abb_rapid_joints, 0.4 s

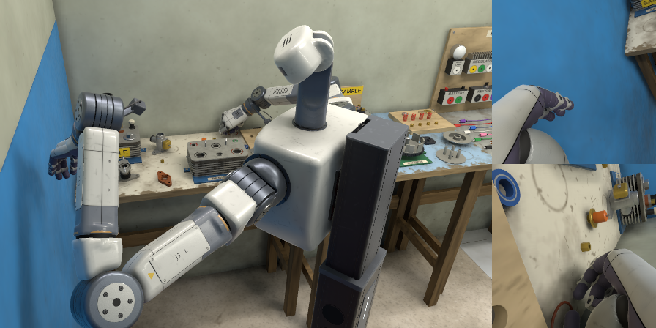R joints 75 62 -98 57 144 -40 -117, 657 -495 0, 50 -18 -85, 34 94 0, 5, tips 17 32 106, 18 61 107, 6 43 74, -10 41 66, -22 39 59. L joints 24 81 27 127 92 -106 32, 366 389 339, 0 0 -100, -100 4 0, 96, tips 15 12 123, 21 -106 124, 4 -106 125, -13 -107 122, -28 -104 102. Torso joints 654. Base. Camera -361 863 879, 48 -71 -52, -82 -58 3
T_ROB_R: MoveAbsJ [75.4,61.9,-98.1,57.3,144.1,-39.8,-116.5], vmax, fine, tool0;
T_ROB_R: g_MoveTo 4.7;
T_ROB_R: Set_thumb [17.1,32.5,106.0];
T_ROB_R: Set_index [18.0,61.1,107.2];
T_ROB_R: Set_middle [6.1,43.2,74.1];
T_ROB_R: Set_ring [-9.9,40.7,66.2];
T_ROB_R: Set_little [-21.5,39.1,59.4];
T_ROB_L: MoveAbsJ [24.1,80.7,27.2,126.7,92.4,-105.7,32.2], vmax, fine, tool0;
T_ROB_L: g_MoveTo 96.0;
T_ROB_L: Set_thumb [15.0,12.0,123.1];
T_ROB_L: Set_index [21.1,-105.7,124.2];
T_ROB_L: Set_middle [4.0,-106.2,125.3];
T_ROB_L: Set_ring [-12.6,-106.9,121.5];
T_ROB_L: Set_little [-28.2,-104.4,102.2];
Set_torso [654.1];
Set_base [0.0,0.0,0.0];

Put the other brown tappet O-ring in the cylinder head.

T_ROB_R: MoveAbsJ [75.3,62.0,-98.1,57.1,144.0,-39.9,-116.7], vmax, fine, tool0;
T_ROB_R: g_MoveTo 0.0;
T_ROB_R: Set_thumb [17.1,37.5,106.6];
T_ROB_R: Set_index [18.5,55.1,107.9];
T_ROB_R: Set_middle [6.0,43.3,74.2];
T_ROB_R: Set_ring [-10.0,40.9,65.5];
T_ROB_R: Set_little [-21.0,39.2,59.3];
T_ROB_L: MoveAbsJ [24.2,81.0,26.9,126.6,92.5,-105.4,32.3], vmax, fine, tool0;
Set_base [-0.1,-0.1,0.0];
